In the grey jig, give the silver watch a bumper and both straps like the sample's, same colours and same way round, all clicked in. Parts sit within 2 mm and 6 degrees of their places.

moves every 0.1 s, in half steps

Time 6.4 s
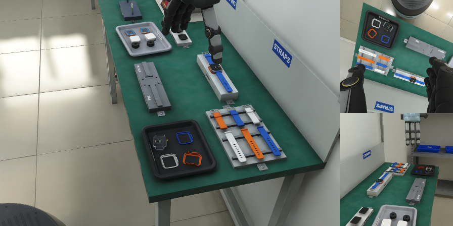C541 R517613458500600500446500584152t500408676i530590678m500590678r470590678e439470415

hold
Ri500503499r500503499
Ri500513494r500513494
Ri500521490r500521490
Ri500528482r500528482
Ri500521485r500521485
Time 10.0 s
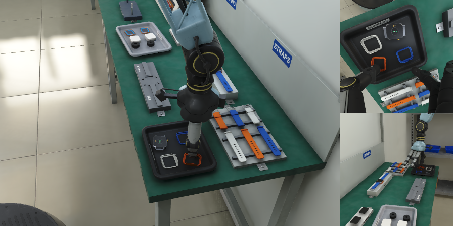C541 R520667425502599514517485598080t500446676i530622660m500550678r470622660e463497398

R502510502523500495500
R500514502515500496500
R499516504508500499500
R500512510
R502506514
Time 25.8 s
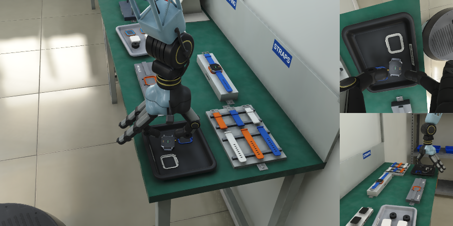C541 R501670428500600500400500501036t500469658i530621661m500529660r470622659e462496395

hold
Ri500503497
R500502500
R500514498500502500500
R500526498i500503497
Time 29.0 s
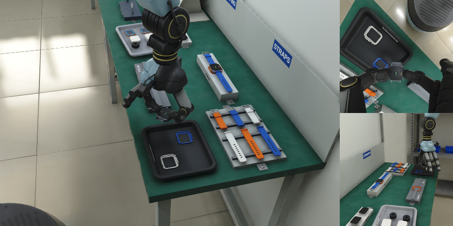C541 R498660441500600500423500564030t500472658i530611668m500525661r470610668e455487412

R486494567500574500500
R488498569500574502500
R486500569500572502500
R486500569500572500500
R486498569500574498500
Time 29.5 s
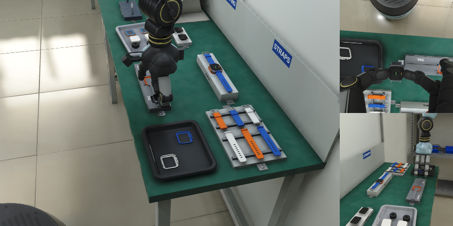C541 R495659459500600500480500598030t500472658i530611668m500525661r470610668e451485433

R488498569500574500500
R488500569500574500500
R486502567500574500500
R486500569500574500500
R486498569500574500500
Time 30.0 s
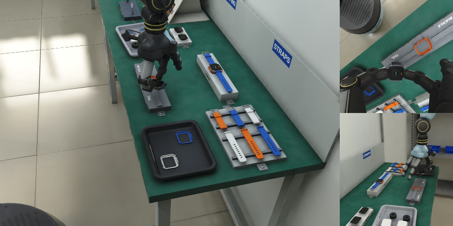C541 R492659475500600500541500591030t500472658i530611668m500525661r470610668e444486454

R486500569500574500500e459510581
R486504569500574498500
R486510569500572498500
R486520567502564500500
R489530561502552500500
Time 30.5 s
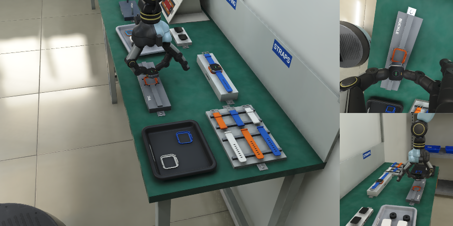C541 R488661495500600500592500540030t500472658i530611668m500525661r470610668e435491474

R492536541500532500500
R495534518500514498500
R498520502
hold
hold
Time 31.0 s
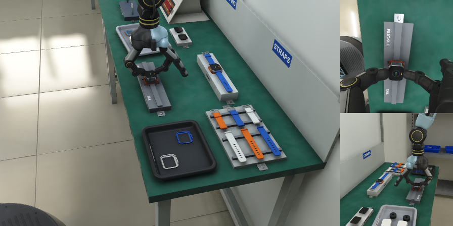C541 R487668500500600500597500525030t500472658i530611668m500525661r470610668e434497480

R500500502500500500500
hold
R500502498
R500508498
R500512498
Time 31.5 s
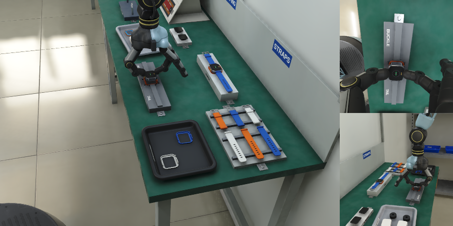C541 R486669500500600500597500525030t500472658i530611668m500525661r470610668e435497480

R500512500
R500510500
R500510498
R502508498
hold
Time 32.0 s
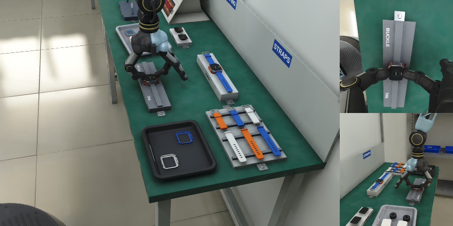C541 R487672500500600500597500525030t500472658i530611668m500525661r470610668e436499481

hold
hold
Rt500501500m500498499
Rt500501500m500499500
Rt500499500m500501500
hold
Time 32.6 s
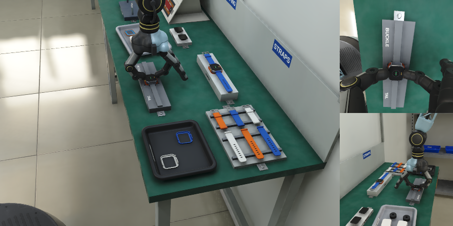C541 R487672500500600500597500525030t500472658i530611668m500525661r470610668e436499481

Rt500498500m500502500
Rt500498500i500506496m500503500r500506496
Ri500510493r500510493
Ri500511492r500511492
Ri500508493r500509493
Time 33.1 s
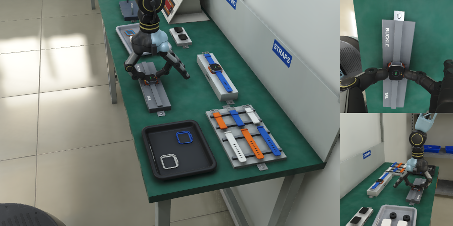C541 R487672500500600500597500525035t500470658i530619662m500528661r470618662e436499481

Ri500505496r500506495
R500496500i500503497m500500499
R500490500
R500486498i500501499r500501499
R501484494
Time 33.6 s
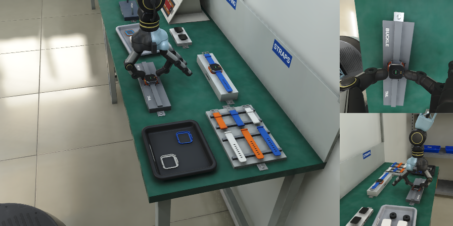C541 R487670500501600500597499525035t500469658i530624657m500528660r470624658e435498480

R501488494
R501494496
hold
hold
R500502500t500504500m500497500
R500504500t500507500m500493500
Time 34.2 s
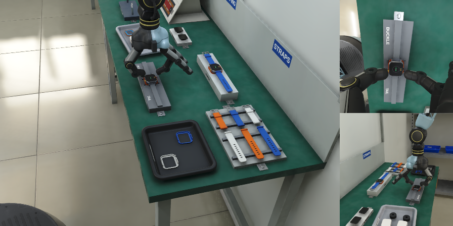C541 R487668499500600500597499525034t500470658i530625657m500528660r470624657e435497480

R500506500t500510500m500490500
R500506498t500511500m500489500
R500506498m500495500
R500508500t500501500m500495500
R500508500t500501499
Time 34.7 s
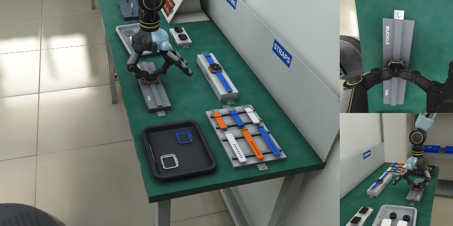C541 R487670499500600500597500525012t500481658i530625657m500517660r470624657e436498480

R502506500t500502499
R502508500t500504497i500497502m500492496r500498502
R500512500t500501500i500500501m500499500r500501500
R500518500t500501499m500497499r500499500
R500524500t500503499i500496504m500495498r500496503
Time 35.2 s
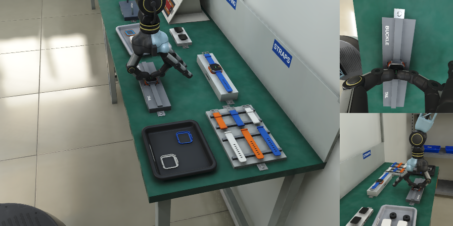C541 R487672499500600500597500525004t500484655i530624658m500511657r470624657e437500480

R500530498t500505499i500492506m500493497r500492507
R498534498m500494498r500492506
Ri500492506m500497501r500494505
R498528500t500500504i500492505m500499503r500494504
Ri500492505r500493505
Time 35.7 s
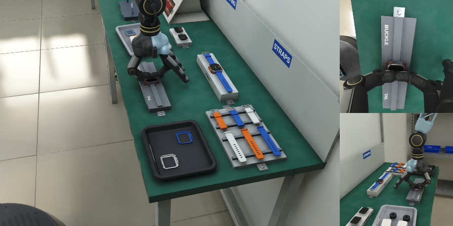C541 R487673499500600500597500525000t500488651i530613666m500506653r470612668e438501480

Ri500492505m500500503
Ri500492505r500495503
R498518500t500498505i500495503m500501504r500498501
R500498500500500500500t500494506i500505497m500507506r500507495
R500482502t500489506i500514491m500514506r500511492
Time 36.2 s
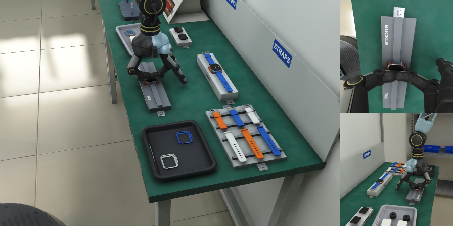C541 R487673499500600500597500525000t500487653i530604671m500508655r470607671e438500480

R500472500t500487505i500516489m500516505r500512491
R500472500i500513491r500511491
R500486500i500509492r500510491
hold
hold
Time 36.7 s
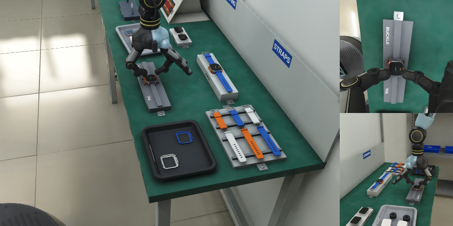C541 R487668499500600500597500525025t500475658i530622660m500523660r470623658e435497479

hold
R502484498500498500500i500503497r500501500
R507468495500492500500i500503497
R523460481500474500500i500503497
R539466469500454500500i500503497
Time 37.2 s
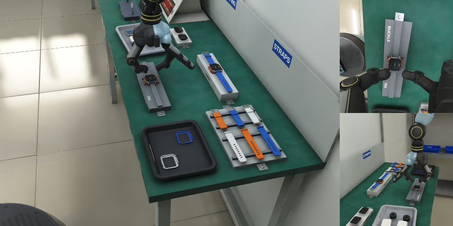C541 R489663498500600500594500533026t500474658i530618663m500523660r470625657e435493476

R550478463500440500500i500503497
R550486465500432500500e538498449
R550494465498428500500
R550496465498426500500
R550498463500426500500i500506495
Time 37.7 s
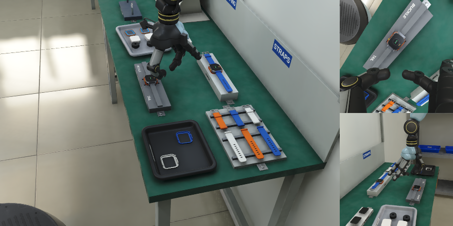C541 R502659488500600500557500582026t500474658i530616665m500523660r470625657e445492462

R548498463500428500500
R548500465500428500500
R548500465500428500500i500505496
R550500463500428500500i500505496
R550502463500428500500i500505496
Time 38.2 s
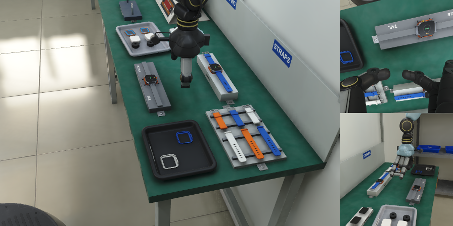C541 R515659479500600500493500600026t500474658i530620661m500523660r470625657e456496446

R550502465500428500500i500504496
R550500465500428500500i500503497
R548500465500426500500
R548500465500426500500
R548500465500428500500
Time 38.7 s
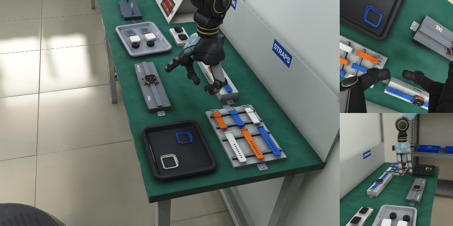C541 R528659470500600500432500573026t500474658i530624657m500523660r470625657e465502429

R548500463500428500500
R550500465502428500500
R550502465500428500500
R550504465500428498500
R548508465500430498500e521538453
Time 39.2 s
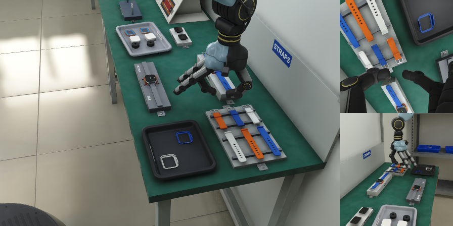C541 R541660460500600500401500515026t500474658i530624657m500523660r470625657e471511412

R550514463500438500500e521544457
R550520465500448500500e522548463
R534528475500468500500
R516530488500486498500
R504520499500496498500
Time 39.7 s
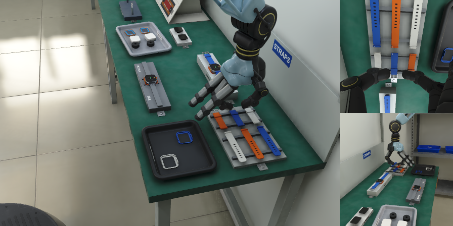C541 R551665453500600500403500476026t500474658i530624657m500523660r470625657e476522404

hold
hold
hold
R500510500500500502500
R500522500499500506500
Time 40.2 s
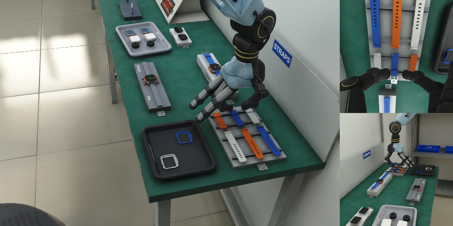C541 R551667453500600500403500476026t500474658i530624657m500523660r470625657e477523405

R500532502499500508500
R502534502497500506500
R500528500497500504500
R500520500
R500510500
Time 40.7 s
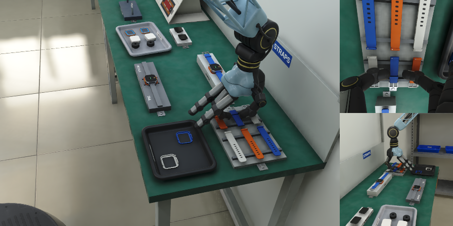C541 R551674453495600498403494476026t500474658i530624657m500523660r470625657e480531406

hold
hold
Rt500504500m500497500
Rt500505500m500495500
hold
Rt500504500m500495500
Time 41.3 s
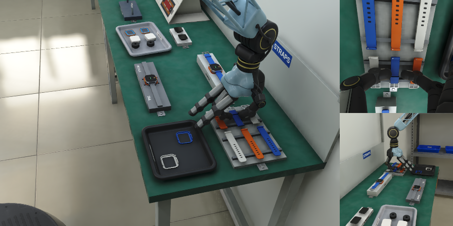C541 R551674453495600498403495476019t500478658i530624657m500520660r470625657e480531406

Rt500503500m500495500
Rt500503500
Rt500504500m500497500
Rt500504500
Rt500500499i500499501m500497499r500499501
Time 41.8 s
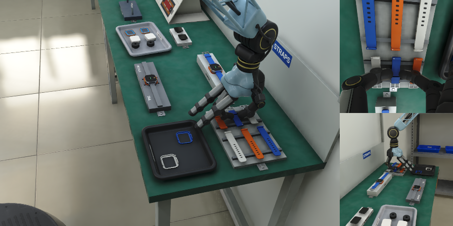C541 R551674453495600498403495476012t500481658i530624657m500516661r470625657e480531406

Rt500500498i500493506m500495497r500496504
Rr500493506
Rt500502499i500492506m500495498r500492506
Ri500492506r500494505
Ri500492506r500494505
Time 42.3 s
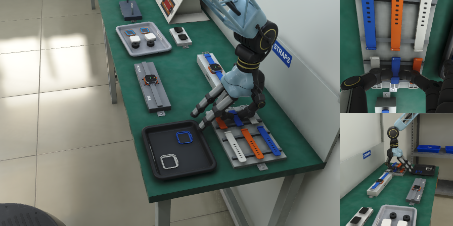C541 R551675453495600498403495476012t500480658i530616664m500515660r470617664e480531406

Rt500503499i500492505r500493505
R500492500i500493505r500497502
R500476500
R493456507i500494504r500499501
R479438519
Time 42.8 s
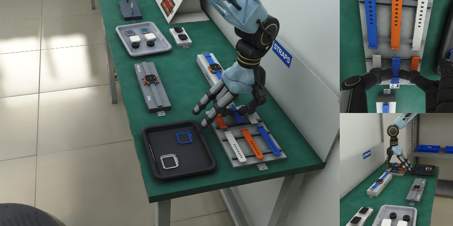C541 R551670453495600498403495476012t500480658i530608670m500515661r470613667e479527406

R458440536500500498500
R439452556m500495497r500502499
R423472567
R418486573502498500500
R419496571
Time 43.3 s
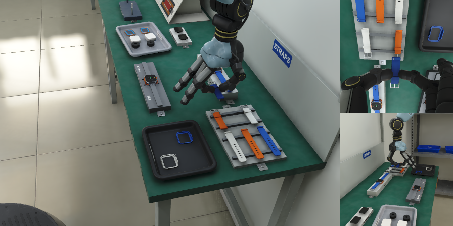C541 R535659468497600499403496475012t500480658i530606671m500515660r470611668e472512413

R419498571500500498500
R418500573500500498500
R418500573
R419500569
R419500571500500500500
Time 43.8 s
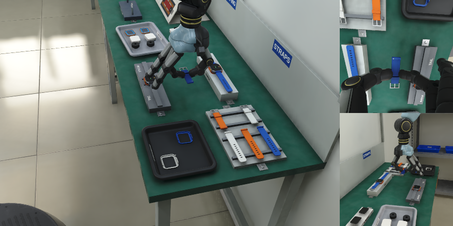C541 R513659486498600499403498475012t500480658i530606671m500515660r470611668e466503426

R418500573500498498500
R418500573
R421502571
R419508571502500500500
R425520566
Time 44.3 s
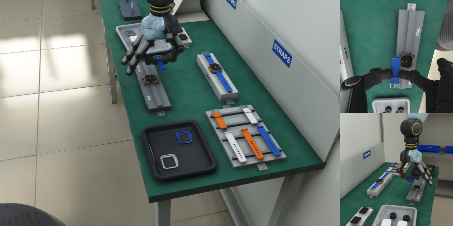C541 R492660505499600500403499475012t500480658i530606671m500515660r470611668e459499443

R437534555
R458542536
R481540517500500500500
R495528503
R500512500
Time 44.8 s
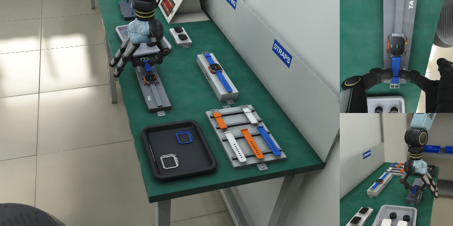C541 R482669514500600500403500475012t500480658i530606671m500515660r470611668e458503454

hold
hold
hold
R500508500
R498516502
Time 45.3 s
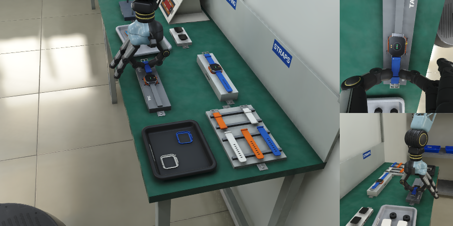C541 R482671514500600500403500475012t500480658i530606671m500515660r470611668e458504454

R498518502
R500512500
hold
hold
R500500500
hold
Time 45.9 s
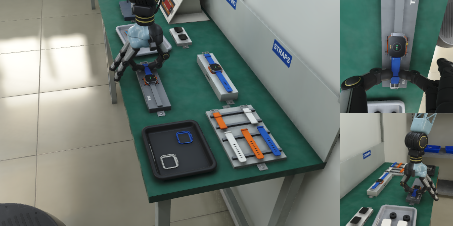C541 R482673514500600500403500475011t500480658i530606671m500515660r470611668e459506455

hold
R500494500
R500488500
R500488500
hold
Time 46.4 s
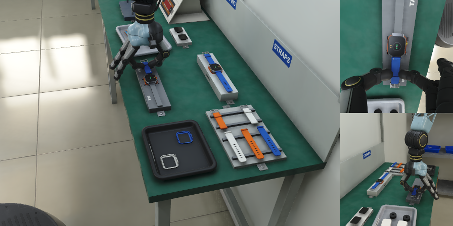C541 R482671514500600500403500475011t500480658i530606671m500515660r470611668e458505455

hold
hold
R500504500
R500508500
R500510502500502500500
R500508500
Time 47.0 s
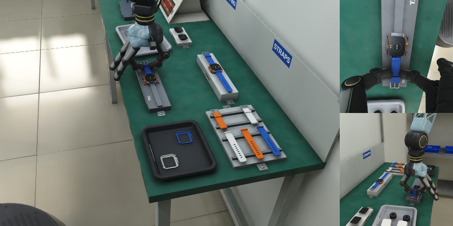C541 R482672514500600500403500475011t500480658i530606671m500515660r470611668e458506455

hold
hold
Rt500502500m500496498
Rt500501500m500498499r500501500
Rt500499500m500501500
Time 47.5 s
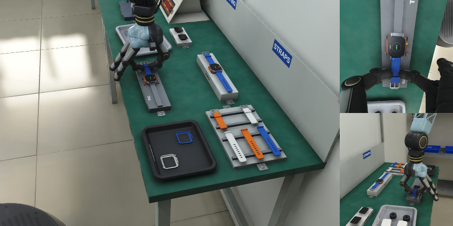C541 R482673514500600500403500475012t500480658i530606671m500515660r470612668e459506456

hold
Rt500498500m500502500
Rt500498500m500502500
Rt500496500m500504500
Rt500494500m500504500
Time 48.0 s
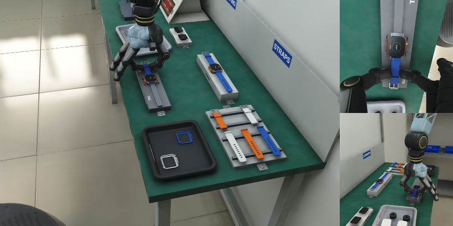C541 R482673514500600500403500475016t500478658i530606671m500517660r470612667e459506456

Rt500497500i500508494m500505500r500506496
Rt500500499i500513491r500509493
Rt500502500i500515489r500510492
R500490500i500511492r500507494
R501480496i500507494r500505496
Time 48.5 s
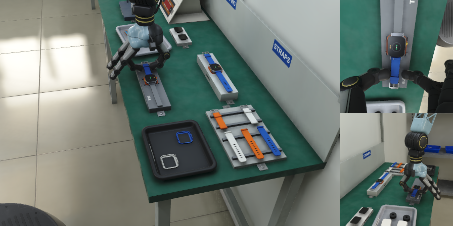C541 R482672514500600500403500475022t500476658i530620661m500522660r470621660e458506455

R505476479i500505496r500503497
R510480461
R511490457
R507496467r500501499
R503500482
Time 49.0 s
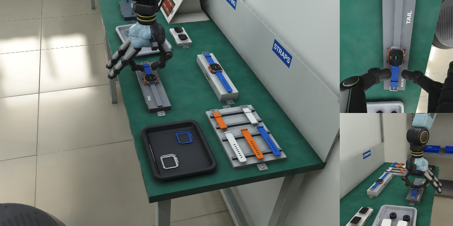C541 R484668506500600500403500475022t500476658i530625657m500522660r470624657e458501449

hold
hold
R500502500t500502500m500498500
R500504500t500505500m500495500
R500506500
R500506500t500504500m500495500
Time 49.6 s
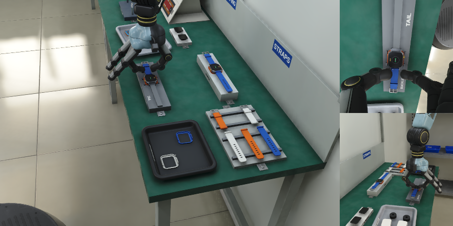C541 R484669506500600500403500475015t500480658i530625657m500518660r470624657e459502449

R500504500t500503500m500495500
R500504500t500503500m500495500
R500504500t500504500m500495500
R500504500t500504500m500495500
R500504500t500504500m500495500
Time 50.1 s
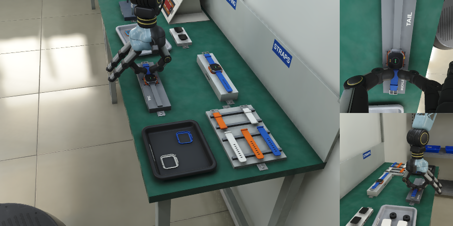C541 R484670505500600500403500475004t500484658i530625657m500512660r470624657e459503449

R500506500t500504500m500495500
R500510500t500505500
R500514500t500505500
R498520500t500500499m500499499
R496530497500500500500t500508494i500497502m500484490r500497503
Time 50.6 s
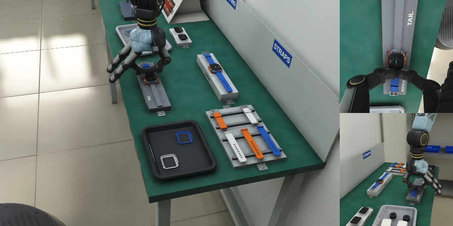C541 R485671506500600500403500475000t500488658i530625657m500509660r470624657e459503450

R496536497t500517488i500494505m500471479r500493506
R494536497t500523484i500493506m500465471
R492534497t500522487i500492506m500467475r500492506
Ri500492506r500492506
Rt500497505i500507494m500502505r500507494
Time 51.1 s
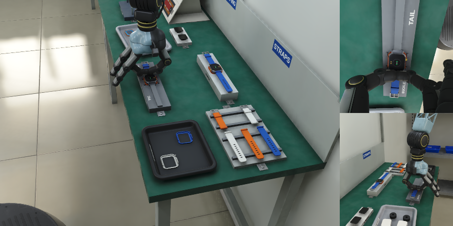C541 R485673506501600500403501475000t500489653i530615665m500506655r470615664e460504451

Rt500499505m500501505
hold
R496522497t500493506m500510506
R496504499t500488507m500513506
R498486500t500482507m500516505
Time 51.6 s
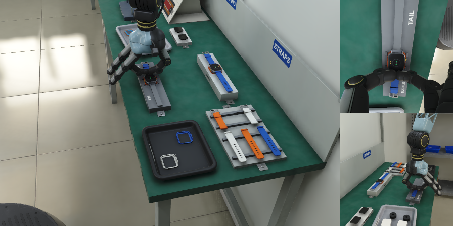C541 R484673506501600500403501475000t500488653i530624657m500507655r470624657e459504451

R498476500t500480506m500516504
R500476500t500484503
R500486500t500497500m500504501
Rt500503498
Rm500499500
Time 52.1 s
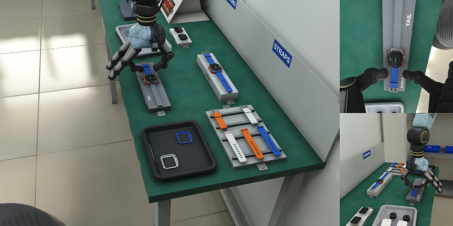C541 R484668506500600500403500475031t500470659i530625657m500524660r470624657e458501449

Rt500504499
R500494498
R503478496
R514464488
R537460467
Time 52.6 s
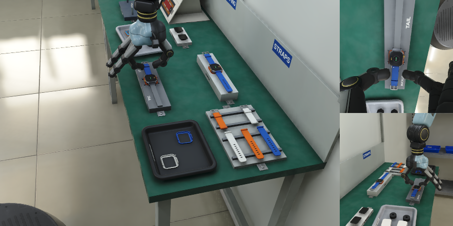C541 R485664504500600500403500475026t500474658i530625657m500524660r470624657e458498446

R560466448
R577478433
R581490429
R584498426
R584500426
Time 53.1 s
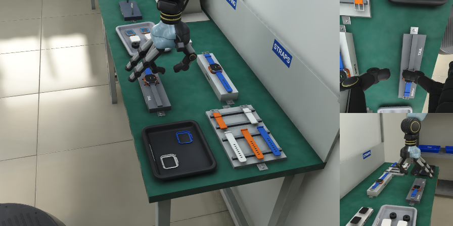C541 R504659488500600500403500475026t500474658i530625657m500524660r470624657e463499428

R586500426
R584502428
R584502426
R584500426
R586500426
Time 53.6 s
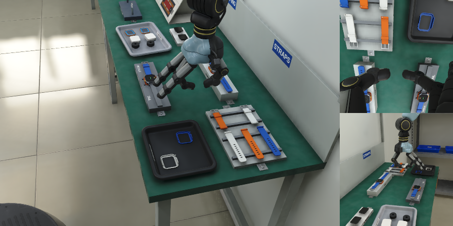C541 R527659468499600500403499475026t500474658i530625657m500524660r470624657e469506412

R586500426
R584500426
R584500428498498498500
R584500428
R584502428
